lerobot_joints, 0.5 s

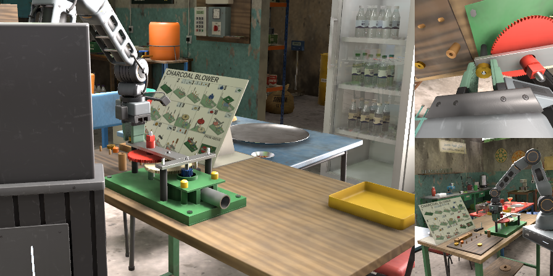R joints 40 10 128 -1 42 21, 322 -225 129, 0 -1 -100, -87 -49 0, 27. Torso joints 474. Base. Camera -1087 -109 474, 95 -22 -24, -22 -97 1
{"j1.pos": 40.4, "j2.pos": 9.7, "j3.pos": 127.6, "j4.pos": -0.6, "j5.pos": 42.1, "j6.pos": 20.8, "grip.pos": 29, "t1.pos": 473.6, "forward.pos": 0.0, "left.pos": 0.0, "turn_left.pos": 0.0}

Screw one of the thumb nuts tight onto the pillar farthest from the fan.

{"j1.pos": 40.5, "j2.pos": 9.9, "j3.pos": 127.4, "j4.pos": 0.0, "j5.pos": 42.0, "j6.pos": 79.7, "grip.pos": 22, "t1.pos": 473.6, "forward.pos": 0.0, "left.pos": -0.1, "turn_left.pos": 0.0}
